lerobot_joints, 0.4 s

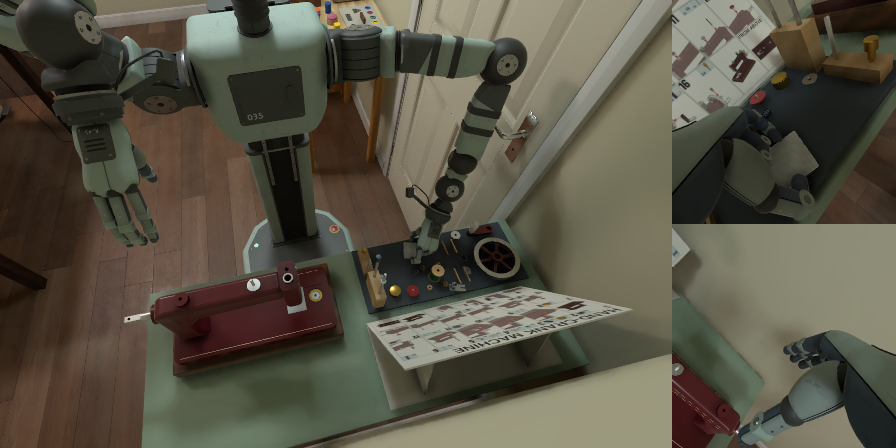R joints 161 38 65 111 78 -24 -21, 437 -184 478, 0 0 -100, 100 0 0, 81, tips 13 -10 103, 18 89 104, 3 90 105, -11 90 102. L joints 109 68 7 111 -15 0 -77, 372 297 8, -10 -32 -94, -95 32 -1, 28, tips 14 -12 91, 13 -68 92, 5 -37 54, -8 -35 48. Torso joints 782. Base. Camera 750 -7 849, -52 13 -85, 24 97 0
{"right_j1.pos": 161.1, "right_j2.pos": 38.0, "right_j3.pos": 64.6, "right_j4.pos": 110.6, "right_j5.pos": 77.6, "right_j6.pos": -23.5, "right_j7.pos": -20.7, "right_grip.pos": 100, "right_thumb_x.pos": 12.5, "right_thumb_y.pos": -10.3, "right_thumb_z.pos": 103.3, "right_index_x.pos": 17.8, "right_index_y.pos": 89.0, "right_index_z.pos": 104.3, "right_middle_x.pos": 3.3, "right_middle_y.pos": 89.6, "right_middle_z.pos": 105.3, "right_ring_x.pos": -10.5, "right_ring_y.pos": 89.9, "right_ring_z.pos": 102.2, "left_j1.pos": 109.4, "left_j2.pos": 68.3, "left_j3.pos": 7.4, "left_j4.pos": 110.6, "left_j5.pos": -14.6, "left_j6.pos": 0.2, "left_j7.pos": -76.9, "left_grip.pos": 35, "left_thumb_x.pos": 13.8, "left_thumb_y.pos": -11.6, "left_thumb_z.pos": 91.3, "left_index_x.pos": 13.2, "left_index_y.pos": -67.6, "left_index_z.pos": 91.6, "left_middle_x.pos": 5.2, "left_middle_y.pos": -37.0, "left_middle_z.pos": 53.6, "left_ring_x.pos": -8.4, "left_ring_y.pos": -34.7, "left_ring_z.pos": 47.9, "t1.pos": 782.2, "forward.pos": 0.0, "left.pos": 0.0, "turn_left.pos": 0.0}

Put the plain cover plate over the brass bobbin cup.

{"right_j1.pos": 161.2, "right_j2.pos": 38.1, "right_j3.pos": 64.6, "right_j4.pos": 110.7, "right_j5.pos": 77.7, "right_j6.pos": -23.5, "right_j7.pos": -20.7, "right_grip.pos": 100, "right_thumb_x.pos": 12.5, "right_thumb_y.pos": -10.3, "right_thumb_z.pos": 103.3, "right_index_x.pos": 17.8, "right_index_y.pos": 89.0, "right_index_z.pos": 104.3, "right_middle_x.pos": 3.3, "right_middle_y.pos": 89.6, "right_middle_z.pos": 105.3, "right_ring_x.pos": -10.6, "right_ring_y.pos": 89.9, "right_ring_z.pos": 102.2, "left_j1.pos": 128.7, "left_j2.pos": 71.4, "left_j3.pos": -2.8, "left_j4.pos": 117.5, "left_j5.pos": -6.2, "left_j6.pos": 0.5, "left_j7.pos": -76.3, "left_grip.pos": 17, "left_thumb_x.pos": 12.5, "left_thumb_y.pos": -17.1, "left_thumb_z.pos": 89.3, "left_index_x.pos": 14.2, "left_index_y.pos": -58.8, "left_index_z.pos": 89.6, "left_middle_x.pos": 5.2, "left_middle_y.pos": -37.5, "left_middle_z.pos": 53.1, "left_ring_x.pos": -8.4, "left_ring_y.pos": -35.8, "left_ring_z.pos": 46.4, "t1.pos": 782.3, "forward.pos": -0.1, "left.pos": 0.0, "turn_left.pos": 0.0}
